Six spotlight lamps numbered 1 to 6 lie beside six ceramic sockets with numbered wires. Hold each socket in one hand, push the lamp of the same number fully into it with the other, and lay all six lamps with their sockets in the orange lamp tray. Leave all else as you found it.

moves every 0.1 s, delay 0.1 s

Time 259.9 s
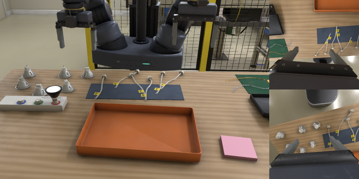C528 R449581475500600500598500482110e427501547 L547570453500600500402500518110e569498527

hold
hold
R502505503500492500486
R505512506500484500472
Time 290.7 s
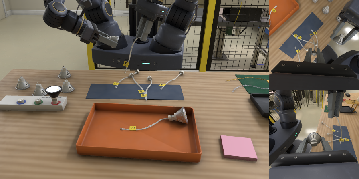C528 R481580489584550521525500403048e416509541 L503571473468594491445489583016e573495535

R511499503 L472479491491515506500
R511500502 L473481492492514506500
R510500500 L474483495492513505500
R509499496 L478487502493511504500
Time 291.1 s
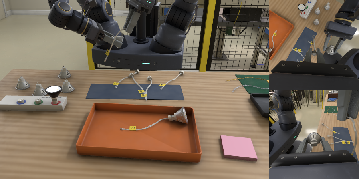C528 R486580490584550522525500403048e418508540 L491562469458590488465496594016e571496531

R508499491 L482492510495507503500
R508499486 L486498518497504502500
R506498484500501500500 L489503521
R506497486 L491506519
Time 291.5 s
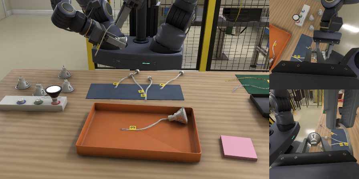C528 R489580485584550522525500403048e419510537 L484560474454588487474501597016e570496532

R505495490 L492507514
R505493495 L493509507
R504491499 L493511502
R504490502 L493512500
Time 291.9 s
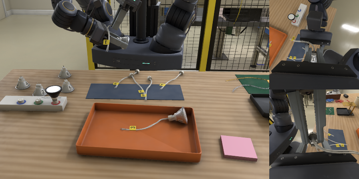C528 R491579481584550521524500403048e421511534 L481563478454588487474501597016e569495533

R504491503 L494511500
R503494503 L497507500
L499502500
hold
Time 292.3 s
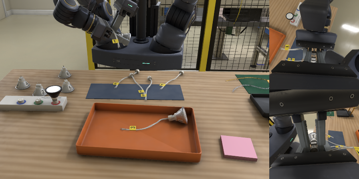C528 R492575481584550521524500403048e421510535 L479568478454588487474501597016e567496530

hold
hold
hold
hold
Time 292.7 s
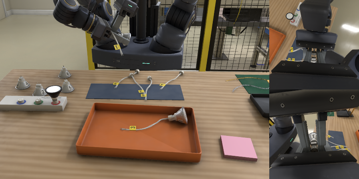C528 R492575481584550521524500403048e421510535 L478568478454588487474501597016e567496530

hold
hold
hold
hold
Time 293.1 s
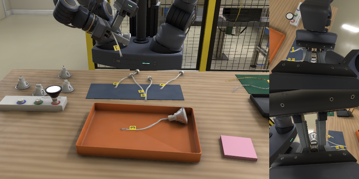C528 R492575481584550521524500403048e421510535 L478568478454588487474501597016e567496530

hold
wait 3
L502501502499500501500
L504503503
L504502503
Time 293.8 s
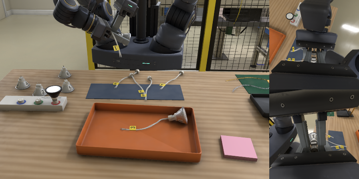C528 R492575481584550521524500403048e421510535 L479568478453587487474501597016e568496530

L503501502
L503501502500501500500
L503501502
hold
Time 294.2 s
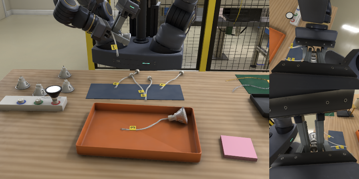C528 R492575482584550521524500403048e421510535 L480569478453587486475501597016e569496531

hold
L502500501
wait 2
L503501502498503499500
L505503503497505499500
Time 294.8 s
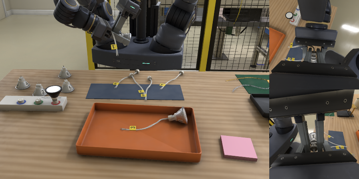C528 R493575482584550521524500403048e422510535 L480569479452587486475502597016e569496531

L507503502501498500500
L507503501506491500500
R497498499 L506504502502498499500
L505504503496507497500
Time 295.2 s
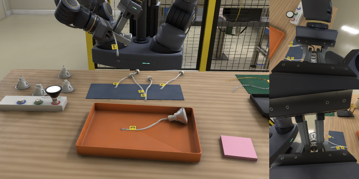C528 R493576482584550521525500403048e422510535 L481570479452586486472499596016e570496532

L505503502499501498500
L505503501505492500500
L505503502502498499500
L505503503497507497500
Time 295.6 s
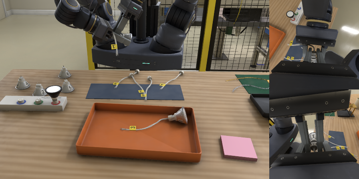C528 R494576482584550521525500403048e422510535 L482570479451586486471500596016e570496532

L505503502500502498500
L506504501505493499500
L506504502502498498500
L505503503497507497500
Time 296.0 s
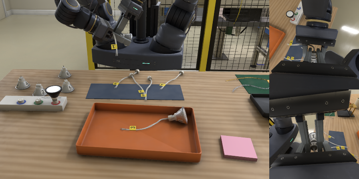C528 R494576482584550522525500403048e422510535 L482570479451586486472500596016e570496532

L505503502500501498500
L505503501505492499500
L504503501503496499500
L504502502499503498500
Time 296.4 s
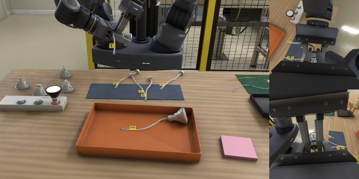C528 R493576482584550522525500403048e422510535 L482570479452586486471499596016e570496533

L502501501
L499500501
R496497499500500500500 L497499500
L497498500
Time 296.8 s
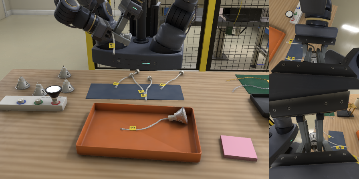C528 R493576482584550521524500403048e422510535 L482570479452587486475502597016e570496532

R499499500
hold
hold
R501499501500500500516
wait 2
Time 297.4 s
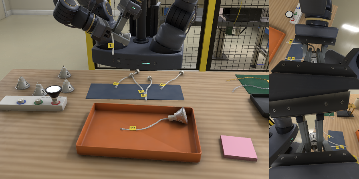C528 R492575481584550521524500403048e421510535 L481570479453587486475501597016e569496531

hold
R500500501 L500499501
hold
R492498501500500501500 L506497501
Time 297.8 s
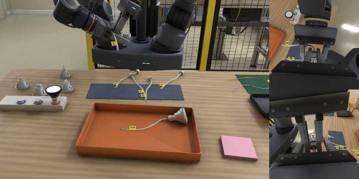C528 R492575481584550521524500403064e421510535 L481570479453587487475501597016e569496531

R478496500 L516492502
R465497497500501504500 L523491494498500498500
R457502493500502509500 L525495477495502494500
R453508490501502514500 L523499460494503491500
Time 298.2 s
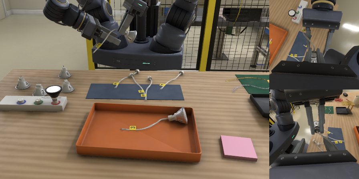C528 R482575480582553520523501403064e420509537 L488567477454588485475504597016e572495535

R449511487501503517500 L522501448493504489500
R449512487500504519500 L521501445492504488500
R448512487499505520500 L521501445491504488500
R448512487499505520500 L520501446491504488500
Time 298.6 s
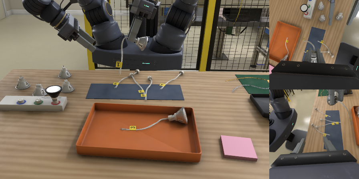C528 R460579475567572517517507402064e419509538 L497568455468592478483517597016e569498526

R447512486499505520500 L520502447492504488500
R447512486499506519500 L519503449492503488500
R447512487499506519500 L518504451493503489500
R447512487498506519503 L517505453493504490500
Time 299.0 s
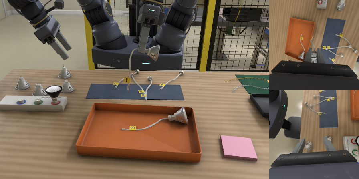C528 R437585469546588511506509401064e420509537 L505569432482594470492530595016e563504515

R449513486497506519500 L517507456494504490500
R450514487497506519500 L517508458494503490500
R451515487497506518500 L516508458494503490500
R452515487496506517500 L515508459494503490500
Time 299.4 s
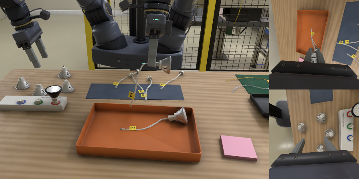C528 R415591463521598505495506400067e421511534 L512573413494593463503537593016e556513504

R452516487496506518500 L515508459495503490500
R463512491497505514500 L512506468496502492500
R482506496498502507500 L507503485
hold
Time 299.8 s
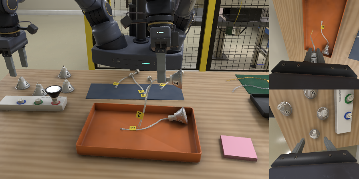C528 R398597458501600500487500401067e421515530 L518576398504591458511541590016e548524495

hold
L500499501
hold
hold
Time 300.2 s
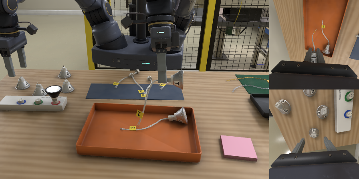C528 R397597458500600500487500401067e421515530 L518576398504590457511542590016e548525495

hold
hold
hold
hold
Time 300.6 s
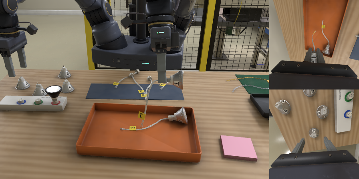C528 R397597458500600500487500401067e421515530 L518576398504590457511542590016e548525495

hold
hold
hold
hold
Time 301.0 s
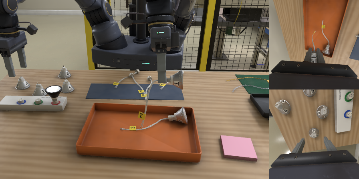C528 R397597458500600500487500401067e421515530 L518576398504590457511542590016e548525495

R501517500 L505521495
R502533500 L509543489500501501500
R502532500 L511552486
R501519501 L510545489499501501500
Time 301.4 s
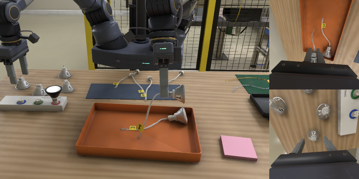C528 R398606458500600500487500401067e421517528 L520588394503591458511542590016e548528493

R500511502 L508535493
R500508502e496506498 L508529495
R500507501e496505498 L506524496
R500506500 L505520497
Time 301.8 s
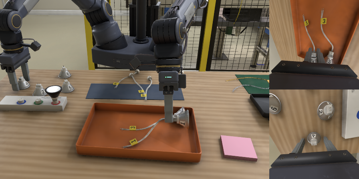C528 R398611458500600500487500401067e420519527 L523603391503590457512543590016e550535489

R501503500 L503511499
R501501501
hold
R501501501500500500460 L500499501500500501511
R501501501500501500460
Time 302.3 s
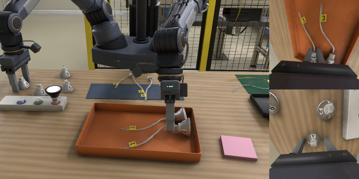C528 R398612458500600500487500401067e419520526 L524607390503590457512543590016e551538487

R501501501499500500460 L500499501500500500500
R501501501499500500460
R500501500500500500490
R500501500500500500490
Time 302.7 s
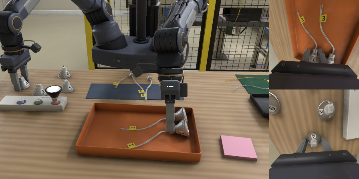C528 R398612458500600500487500401048e420519526 L524607390502590457512543590027e551538487

R501498500499500500490 L501496501
R505483502500499498500 L500480505
R511466505501498496500 L500464512
R525459510502496490500 L502460522501497502500
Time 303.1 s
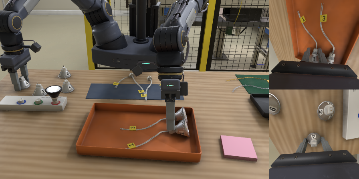C528 R399610458501600500487500401048e420519527 L524605390502590457512542590027e551536488

R538466515503495485500 L505470529503493503500e514473516
R544474517504494483500 L509482539505489505500e518471520
R547481518504493483500 L512491548507486506500
R548487519503493482500 L513496554507484507500
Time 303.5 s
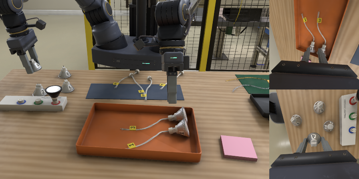C528 R412595463519598504495505400048e420513533 L526592402502592460501540592027e557523496

R548489519502494482500 L513497556507483507500
R548490519502495483500 L513498556508482506500
R549490519502495483500 L513498556509482506500
R549490519502494482500 L513498556508482505500
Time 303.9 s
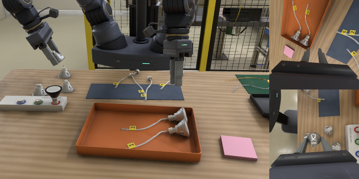C528 R433590471542590510506509401048e419510538 L531590425502595470475529592027e565509509

R548489519501495482500 L514498555508482505503
R548489519501495482500 L512500555508482504500
R548489519500495482500 L512502553508483504500
R548489519500495482500 L512505551508483503500
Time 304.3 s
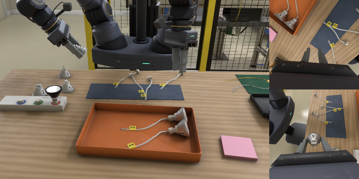C528 R453586478563576516515508402048e418508540 L537590448501598481450517585027e570501523

R548488519500496482500 L512507549508484502500
R546488518500497482500 L510510546507485502500
R542489517499497484500 L510512544507485502500
R528493511499498489500 L511513544507484501500
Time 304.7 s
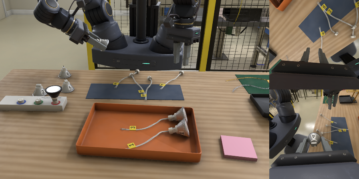C528 R473582486579558520523503403048e417508541 L542593468501600491431507572030e574496534

L509512541506486501500
L505507526504492500500
L502503511502497500500
R500500501 L500500501
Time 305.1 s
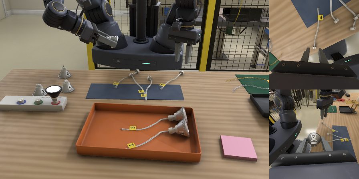C528 R481580489584550521525499403048e417509541 L545598484500600499419501558030e577494541

hold
hold
hold
L500516501
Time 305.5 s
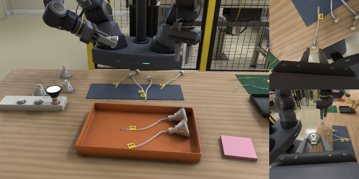C528 R481580489584550521525499403048e417509541 L545598484500600500419500558030e577495541

L500530501500499500500
L500528501
L500518500
L500513501
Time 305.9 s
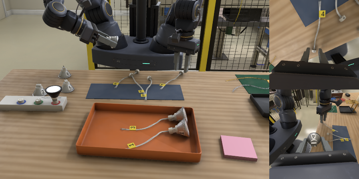C528 R481580488584550521525500403048e417509541 L545608484500600500418500557030e575496535

L500511501
R500499501 L500506501
hold
L500499501
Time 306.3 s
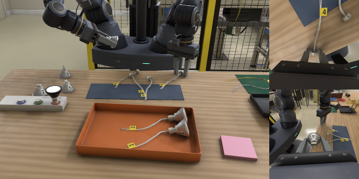C528 R481580489584550521525499403048e417509541 L545611484500600500418500557030e574497531

L500499501500500500470
hold
hold
hold
hold
